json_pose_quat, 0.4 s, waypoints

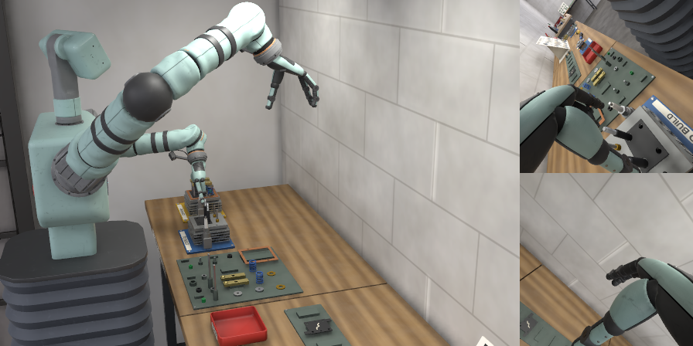R 484 -282 1465, 0 0 -100, 100 0 0, 81, tips 13 -10 103, 18 89 104, 3 90 105. L 358 366 1037, 4 0 -100, -5 100 0, 60, tips 12 10 103, 13 -89 104, 5 -37 65. Base. Camera 85 -1639 1756, 22 93 -30, 97 -24 -3
{"right": {"position": [0.484, -0.282, 1.465], "rotation": [0.000, -0.707, -0.707, 0.000], "gripper": 0.081, "thumb": [0.013, -0.010, 0.103], "index": [0.018, 0.089, 0.104], "middle": [0.003, 0.090, 0.105]}, "left": {"position": [0.358, 0.366, 1.037], "rotation": [0.018, -0.023, 1.000, 0.002], "gripper": 0.060, "thumb": [0.012, 0.010, 0.103], "index": [0.013, -0.089, 0.104], "middle": [0.005, -0.037, 0.065]}, "base": [0.000, 0.000, 0.000]}

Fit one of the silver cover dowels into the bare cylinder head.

{"right": {"position": [0.484, -0.283, 1.465], "rotation": [0.000, -0.707, -0.707, -0.001]}, "left": {"position": [0.358, 0.361, 1.036], "rotation": [0.017, -0.036, 0.999, 0.002], "gripper": 0.047, "thumb": [0.012, -0.002, 0.104], "index": [0.013, -0.081, 0.105], "middle": [0.005, -0.036, 0.063]}}
